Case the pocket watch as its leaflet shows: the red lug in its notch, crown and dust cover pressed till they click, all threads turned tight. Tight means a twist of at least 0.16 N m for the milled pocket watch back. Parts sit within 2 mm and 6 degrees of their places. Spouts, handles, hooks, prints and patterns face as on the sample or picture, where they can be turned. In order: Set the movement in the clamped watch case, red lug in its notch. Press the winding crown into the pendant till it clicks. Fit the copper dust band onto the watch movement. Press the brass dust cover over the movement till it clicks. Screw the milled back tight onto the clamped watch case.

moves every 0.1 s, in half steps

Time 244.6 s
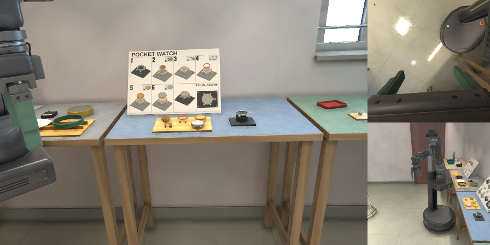C521 R433540355500600500436500577110e380440419

R500498502
B501498500
B504491500
B508482500
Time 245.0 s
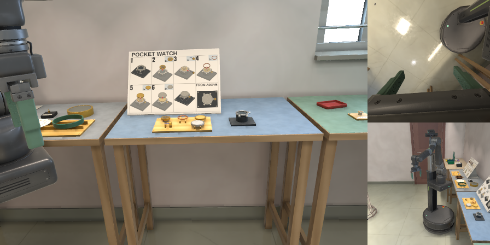C521 R435540354500600500436500577110e381440418

B513472500
B517464500
B520457500
B523451500
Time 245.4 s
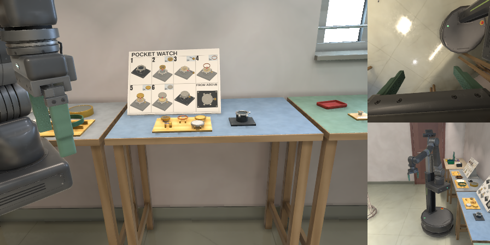C521 R451540346500600500436500577110e396440411

B526446500
B528442500
B529439500
R500500502 B529437500
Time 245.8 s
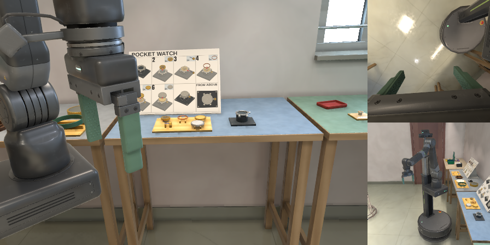C521 R477540334500600500436500577110e420440399

B529436500
B529438500
B528440500
B526444500
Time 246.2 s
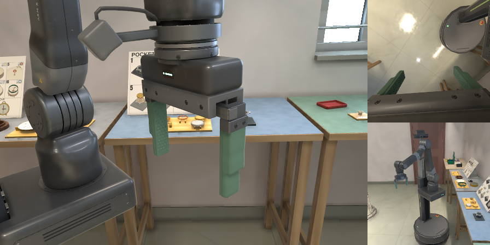C521 R503540321500600500436500577110e447440387

B524449501
B521456501
B518463500
B514470499
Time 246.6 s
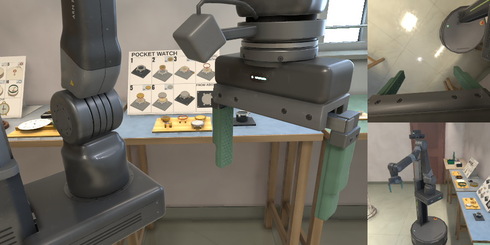C521 R521540313500600500436500577110e466440378

B510479500
B506488500
hold
hold
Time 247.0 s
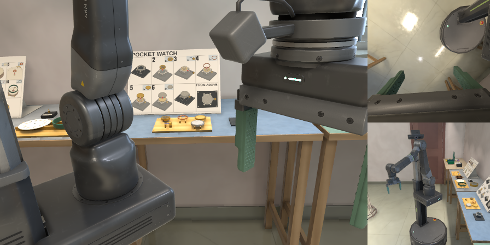C521 R526540311500600500436500577110e472440375

hold
hold
hold
hold
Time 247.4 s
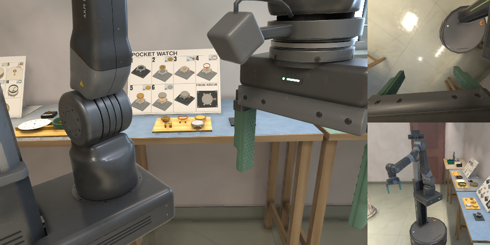C521 R526540311500600500436500577110e472440375

hold
E505501
E525507
E557516
E591526
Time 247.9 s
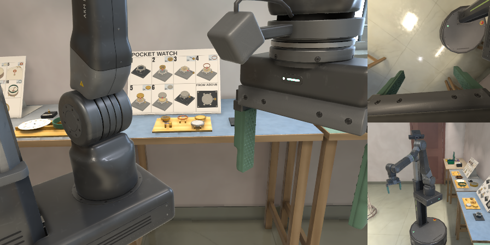C521 R526540311500600500436500577110e472440375

E617533
E627535
E620533
E597527
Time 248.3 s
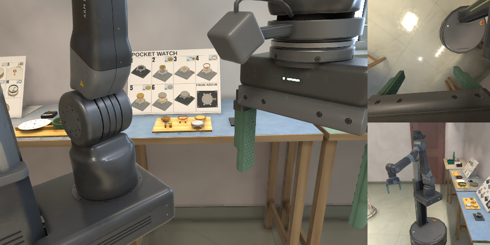C521 R526540311500600500436500577110e472440375

E562518
hold
hold
hold
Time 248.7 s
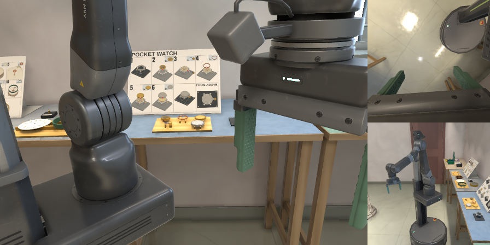C521 R526540311500600500436500577110e473440375

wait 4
R499500503
R502500506
R505502511498498501500
R507504515498496504500
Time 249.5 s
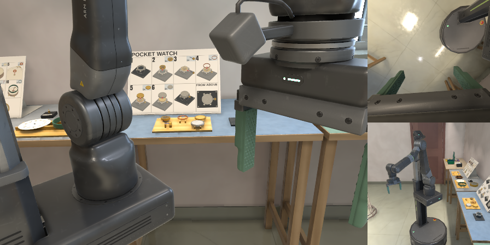C521 R526540312500600500436500577110e473440375

R510504520496494505500
R513506525496494505500
R515506531496492505500
R516508533494490506500
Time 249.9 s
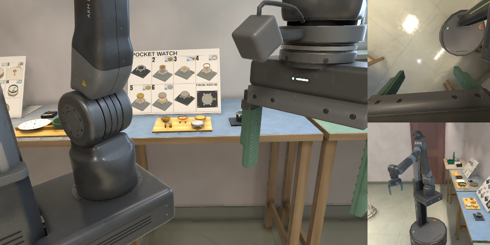C521 R529542316496600497432499574110e474440377

R519510538493488507500
R521512544491488508500
R523510547491488508500
R522510550491486508500
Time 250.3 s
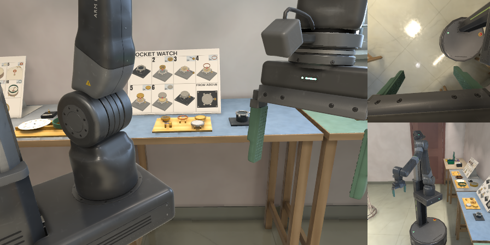C521 R533544325491599490426500567110e476440380

R523512554488482508500
R523512559488480508500
R525510565485480507500
R524512568484480505500
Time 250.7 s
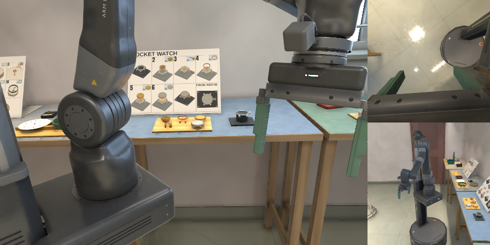C521 R539547337487597479418501557110e478440385

R524512570484476505500
R521510574484474505500
R522510579485474502500
R519508583483472499500
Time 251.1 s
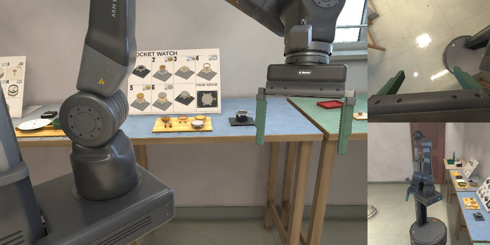C521 R544549353489593465409504540110e479440392

R516508585483470499500
R514508588482468497500
R513508591483466496500
R509508596485464495500
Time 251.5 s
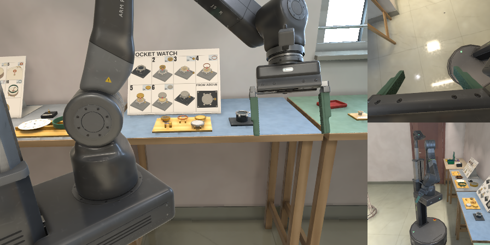C521 R548551372500587451402509517110e478440400

R504508599486464492500
R500508600487462491500
R494506601489460490500
R488506605489460490500
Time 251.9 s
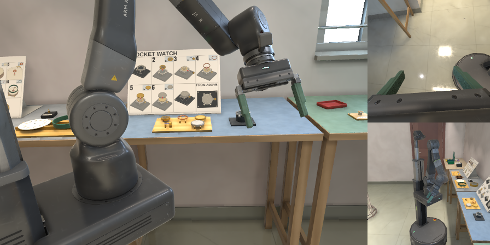C521 R548553393520581445402515487110e475440407

R482506606491460489500
R480500606494460487500
R478482607500462481500
R476462610504464476500
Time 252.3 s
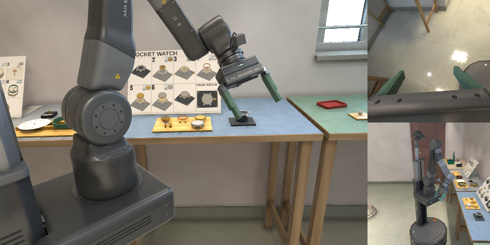C521 R544552416544575450412524459110e469440412

R471452611507464474500
R468458613507462477500
R465476620501452483500
R460498627488442489500
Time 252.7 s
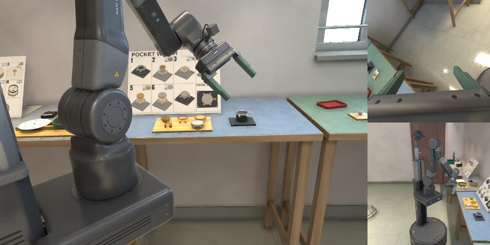C521 R537544441568566469433538436110e460438412

R450512629480436491500
R440516629481434493500
R427518620481436493500
R418522609481438493500
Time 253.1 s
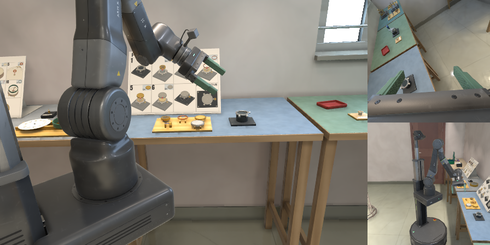C521 R526547465580560492467531411110e458440421

R411524602484440494500
R406524591484444494500
R405524577484446494500
R405524567487450494500
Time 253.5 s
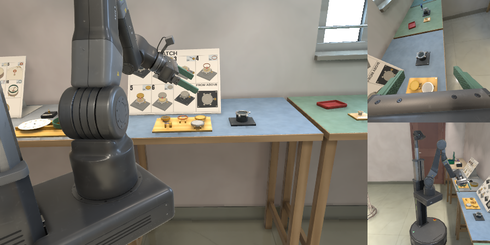C521 R504552488580555522514518403110e453442429

R406524557488454496500
R410524545488456496500
R417522537490460495500
R423520528491464496500
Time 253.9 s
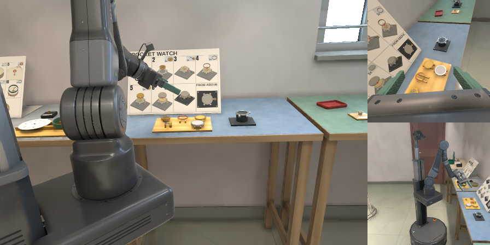C521 R484558499572555542545508411110e447444435

R431518522491470496500
R440516517493474497500
R448514512494478499500
R459510507496482498500
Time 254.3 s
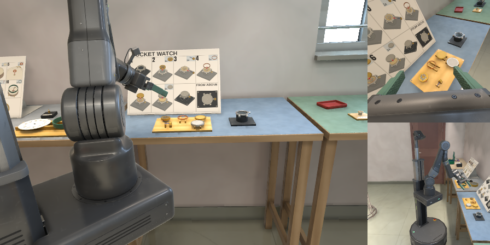C521 R471561503564556552562502422110e443446437

R469508503496486498500
R479506501497490499500
hold
R499500498
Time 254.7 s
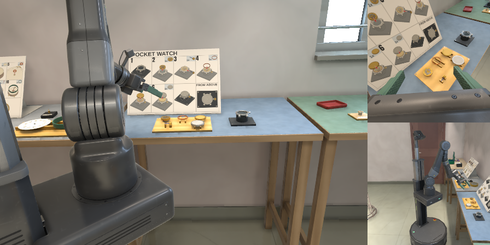C521 R466563504561556556568500426110e441446438

hold
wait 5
R509512506500494500460
R517528515500488500460
R529550531500480500460
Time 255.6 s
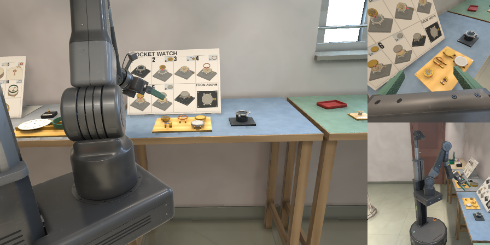C521 R467565505559556558571500429110e443447442

R536568541500474500500
R538578545500472500465
R537576543501472502500
R528558532501476502500
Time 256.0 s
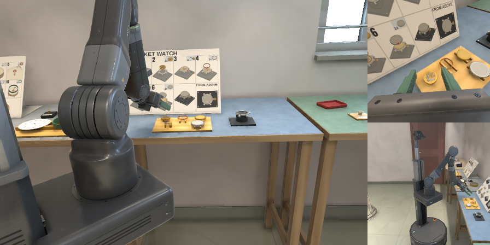C521 R476583516545556569584500446056e459459459

R519536519501484502500
R507514507500492500500
hold
hold
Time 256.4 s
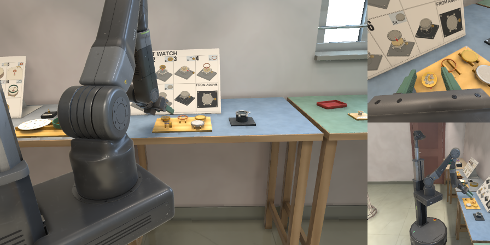C521 R477586517541556572587500450056e466463463

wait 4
R499498498
hold
hold
hold
R499510498
R501522497
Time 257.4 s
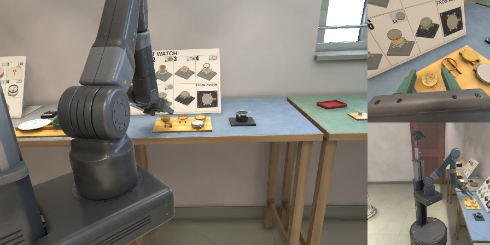C521 R477587517541557571587500450056e466463464

R501524497
R501518497
R499510498
hold
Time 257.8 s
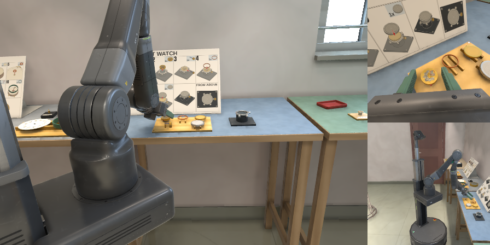C521 R477591518541556572587500450056e467467468

hold
R501498497500500500481
hold
hold
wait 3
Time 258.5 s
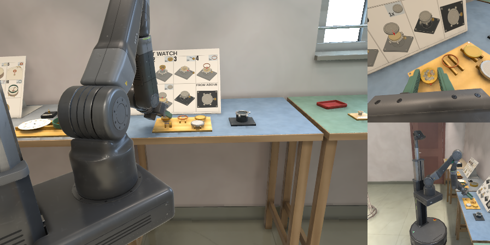C521 R477591518541556571587500450038e467467468

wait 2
R501482497
R503464498
R515448498502508499500
R531444497502518499500
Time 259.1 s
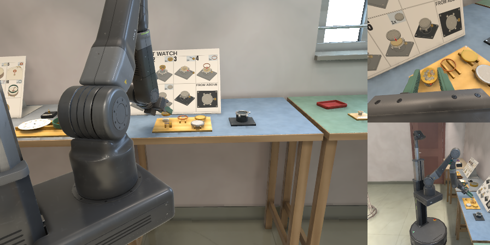C521 R478585518543556571586500448038e465462462

R549458495500528500500
R561474495500534500500
R565484494500538500500
R565486494500538500500
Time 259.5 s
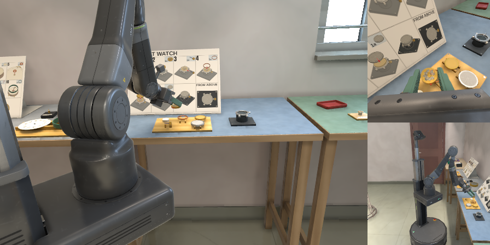C521 R490578517558556559572500430038e463458457

R566488491500538500500
R566490491500540500500
R566492491502540499500
R564494492502538499500
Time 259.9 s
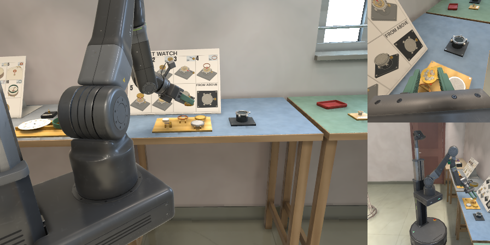C521 R504576516572557541549500413038e463459458

R566496491499538498500
R563496491499538498500
R563500491500538500500
R563502491500540500500
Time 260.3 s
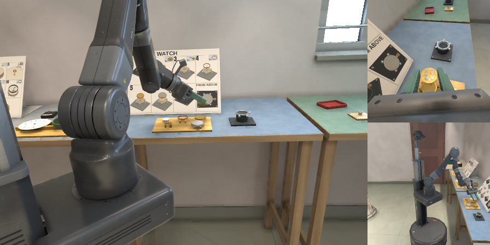C521 R517576515580557520524500403038e464462462

R563504491499540498500
R560506490499538498500
R557504492500536500500
R550502492502532499500
